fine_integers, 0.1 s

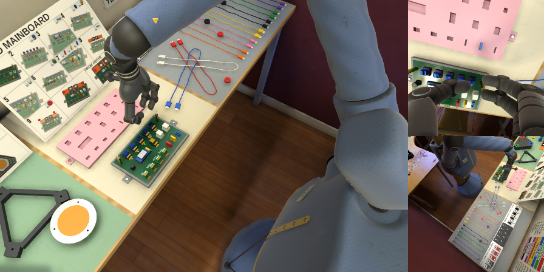R 696 -23 819, -7 -5 -100, 21 -98 3, 20, tips 0 -22 159, 15 21 160, -15 21 160. Base. Camera 235 357 1618, 27 -44 -85, -83 -56 3
69551,-2282,81908,30830,3317,-1202,2047,0,-2231,15895,1517,2069,16025,-1517,2062,15988,0,0,0

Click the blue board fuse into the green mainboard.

72434,-2250,81313,29125,9328,-1096,2071,0,-2251,15897,1517,2067,16016,-1517,2074,15980,4,-3,2
